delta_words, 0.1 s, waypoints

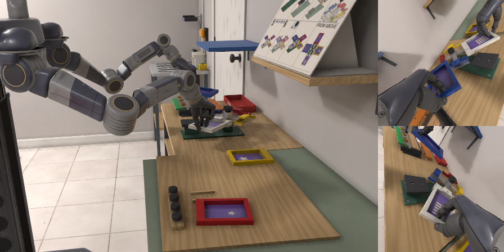R 38 433 1344, 3 100 4, 62 -5 78, 7, tips 15 33 126, 24 54 126, 6 55 125, -11 43 56, -22 41 51. L -12 351 1685, 5 100 -2, -93 6 37, 7, tips 14 -34 125, 24 -56 125, 7 -57 125, -10 -43 56, -22 -42 51. Base. Camera 517, -1 31 95, 100 2 0

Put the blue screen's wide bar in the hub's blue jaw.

R away 1 tipaway 0 close 7t503517494i498492496m499495497r500500500l500500500 L down 1 tipaway 0 close 7t502487496i498507498m499509495r501501500l500500500 B501500500
